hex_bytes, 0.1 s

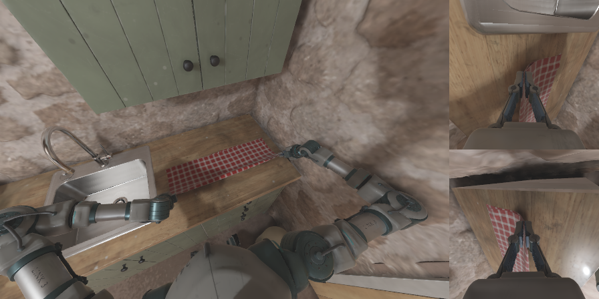R 336 710 525, -21 84 50, 33 54 -78, 3. L -266 707 267, -20 84 50, -32 -54 78, 3. Base. Head -20 52. Camera 1683, 0 78 62, 100 0 0

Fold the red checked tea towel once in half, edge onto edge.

8038B082577C7FF802F37805755825881804801F2C800800800800800
